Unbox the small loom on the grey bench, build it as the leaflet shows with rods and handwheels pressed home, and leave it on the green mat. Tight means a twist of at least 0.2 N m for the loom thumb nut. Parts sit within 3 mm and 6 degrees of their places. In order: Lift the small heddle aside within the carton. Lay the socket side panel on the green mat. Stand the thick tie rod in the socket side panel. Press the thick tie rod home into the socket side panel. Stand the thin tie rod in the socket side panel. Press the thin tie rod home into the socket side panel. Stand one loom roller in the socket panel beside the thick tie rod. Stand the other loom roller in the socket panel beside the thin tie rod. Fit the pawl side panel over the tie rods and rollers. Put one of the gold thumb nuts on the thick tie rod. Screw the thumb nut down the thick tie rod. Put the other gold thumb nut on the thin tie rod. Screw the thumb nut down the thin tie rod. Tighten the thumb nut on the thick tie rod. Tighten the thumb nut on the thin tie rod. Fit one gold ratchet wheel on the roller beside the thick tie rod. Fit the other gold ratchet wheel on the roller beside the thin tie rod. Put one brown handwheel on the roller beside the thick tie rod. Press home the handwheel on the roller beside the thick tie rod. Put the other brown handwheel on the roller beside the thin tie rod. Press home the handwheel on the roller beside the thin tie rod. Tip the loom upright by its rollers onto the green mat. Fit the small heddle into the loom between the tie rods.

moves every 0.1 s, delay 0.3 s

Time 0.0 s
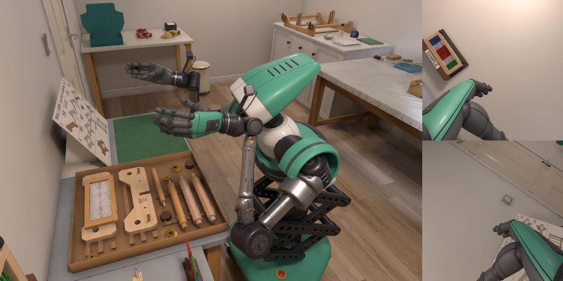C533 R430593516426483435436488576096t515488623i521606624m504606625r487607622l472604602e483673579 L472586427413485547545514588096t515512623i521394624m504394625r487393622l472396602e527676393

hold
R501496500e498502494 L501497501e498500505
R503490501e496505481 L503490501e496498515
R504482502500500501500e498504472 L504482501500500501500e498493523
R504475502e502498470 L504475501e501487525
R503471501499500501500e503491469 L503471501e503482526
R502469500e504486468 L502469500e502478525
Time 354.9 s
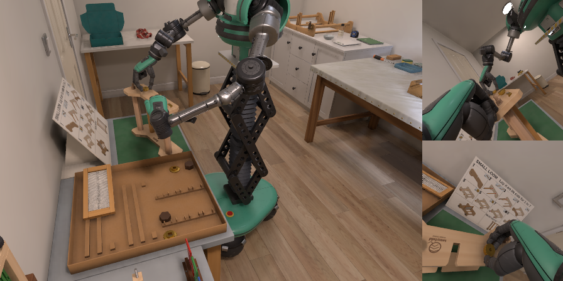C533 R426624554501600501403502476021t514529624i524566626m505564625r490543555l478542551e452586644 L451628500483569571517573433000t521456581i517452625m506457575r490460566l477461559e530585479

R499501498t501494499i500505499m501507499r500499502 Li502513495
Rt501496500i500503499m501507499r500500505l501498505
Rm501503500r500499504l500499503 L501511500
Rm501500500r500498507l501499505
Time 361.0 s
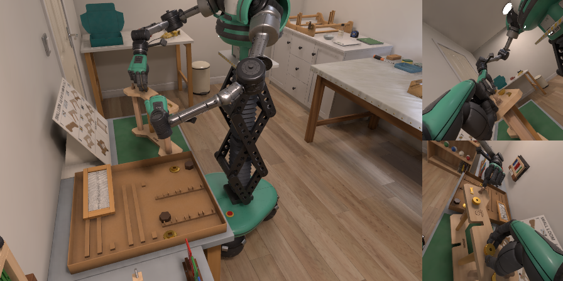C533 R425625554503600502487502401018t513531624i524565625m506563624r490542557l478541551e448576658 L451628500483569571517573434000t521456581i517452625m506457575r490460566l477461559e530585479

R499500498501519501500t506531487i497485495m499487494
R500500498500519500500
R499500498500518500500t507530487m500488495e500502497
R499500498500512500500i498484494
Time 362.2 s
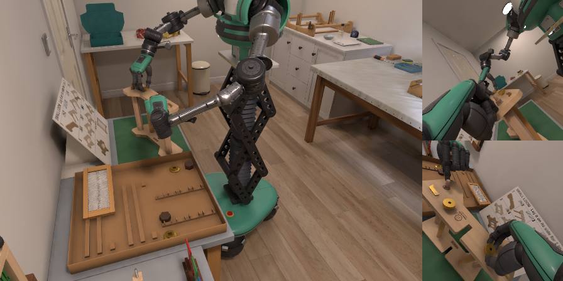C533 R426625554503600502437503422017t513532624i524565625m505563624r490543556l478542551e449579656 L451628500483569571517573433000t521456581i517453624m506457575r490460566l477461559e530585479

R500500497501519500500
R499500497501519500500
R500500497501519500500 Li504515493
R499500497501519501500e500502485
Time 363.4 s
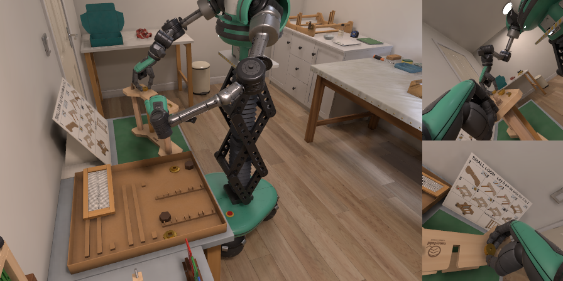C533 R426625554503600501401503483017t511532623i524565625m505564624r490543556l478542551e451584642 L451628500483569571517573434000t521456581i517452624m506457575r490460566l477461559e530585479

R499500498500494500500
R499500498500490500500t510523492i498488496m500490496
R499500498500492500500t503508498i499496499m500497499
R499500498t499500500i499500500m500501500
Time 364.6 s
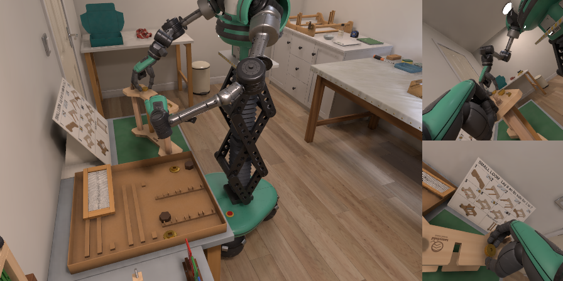C533 R426624554502600502404502473032t512524624i524571625m505570625r490541557l478541551e450584644 L451628500483569571517573434000t521456581i517452625m506457575r490460566l477461559e530585479

Rt501500500r500500502
Rr500500502l501499504
Rr500500502
Rr500500502
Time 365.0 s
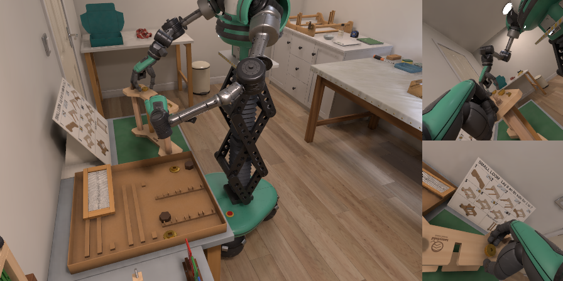C533 R426624554502600502404502473034t514522624i524571625m506572625r490540563l479539558e450584644 L451628500483569571517573434000t521456581i517452625m506457575r490460566l477461559e530585479

R499501499500498499500r500500502
R499501499500492499500
R499501499500485499500
R498500500500481499500
R498500499499480499500e497492516
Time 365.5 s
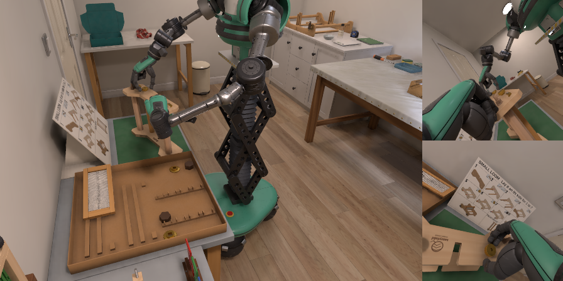C533 R426624554503600502404503471034t515522624i524571625m506572625r490540566l479539560e450583646 L451628500483569571517573434000t521456581i517452625m506457575r490460566l477461559e530585479

R498500499499481500500
R499501499500481500500
R499501499500481499500
R499501499499481499500
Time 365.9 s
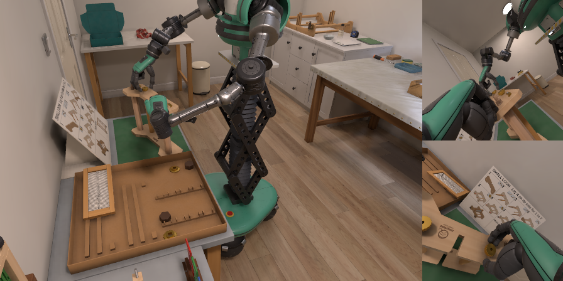C533 R426624554503600502415503448034t515522624i524571625m506572625r490540566l479539560e449581652 L451628500483569571517573434000t521456581i517452625m506457575r490460566l477461559e530585479

R498500499499481499500
R498501499499481499500
R498500499500481499500
R499501499500481499500
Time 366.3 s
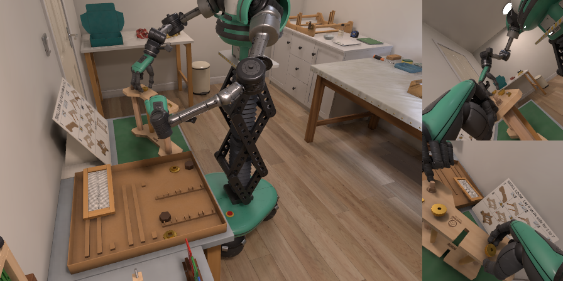C533 R426625554502600502432503427034t515522624i524571625m506572625r490540566l479539560e449579656 L451628500483569571517573434000t521456581i517452625m506457575r490460566l477461559e530585479

R499500498499480499500
R498501499499480499500
R498501499499481500500
R498501499500481500500
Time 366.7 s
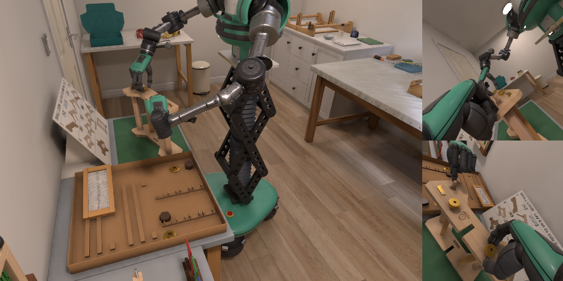C533 R426624554503600502454503411034t515522624i524571625m506572625r490540566l479539560e448577658 L451628500483569571517573434000t521456581i517452625m506457575r490460566l477461559e530585479

R499501499500481499500
R499500499500480499500e497495496
R499501499500480499500
R498501498500481499500
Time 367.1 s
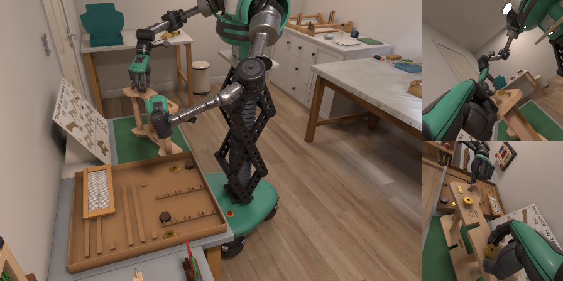C533 R426624554502600502480502402034t515522624i524571625m506572625r490540566l479539560e448576658 L451628500483569571517573434000t521456581i517452625m506457575r490460566l477461559e530585479

R499501498499481499500
R499500499499481500500
R498500499500480500500
R498500498500482499500
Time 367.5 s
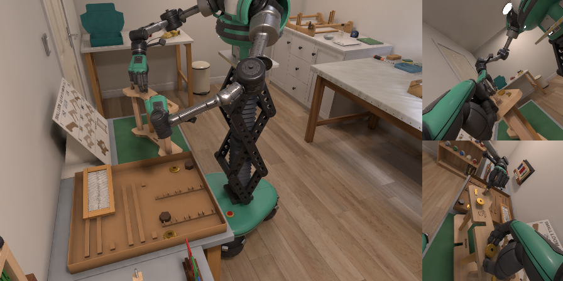C533 R426624554503600502507502400034t515522624i524571625m506572625r490540566l479539560e447575655 L451628500483569571517573434000t521456581i517452625m506457575r490460566l477461559e530585479

R498501498500488499500
R499501499
hold
hold
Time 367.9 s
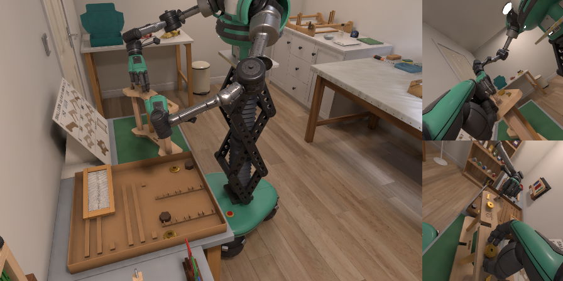C533 R426624554503600502532501405034t515522624i524571625m506572625r490540566l479539560e446575650 L451628500483569571517573434000t521456581i517452625m506457575r490460566l477461559e530585479

R498501498
R496501497500501501500t500501500i500498500m500498500
Rt500507500i500492500m500493500
Rt500511500i500490500m500489500
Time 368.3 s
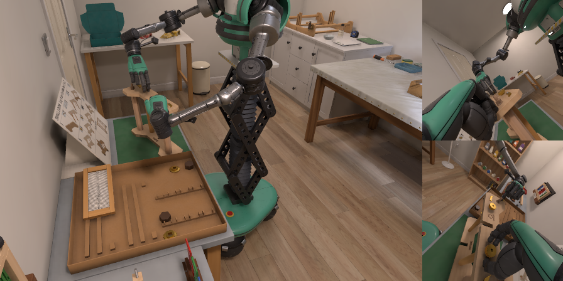C533 R425624554503600502534501406034t515522624i524571625m506572625r490540566l479539560e446575650 L451628500483569571517573434000t521456581i517452625m506457575r490460566l477461559e530585479

R499501499t501502500i499499500m500499500
Rt501510497i499496498m500497498r500500498l500500498
Rt503521493i498490497m500493496r500500497l500500497
Rt503526490i498486495m499489495r500500497l501500497
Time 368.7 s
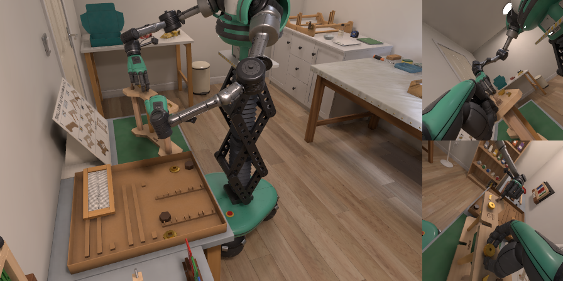C533 R425624554502600502533501406021t515528624i524565626m506564625r490540566l479539560e446575650 L451628500483569571517573434000t521456581i517452625m506457575r490460566l477461559e530585479

Rr500500497l501501497
R499500498500501500500t504527489i498483494m500487495r500500497
R499500498500507500500t504527489r500500497l500500498
R500500498500514500500t504528489i497482495r500500497l500500498
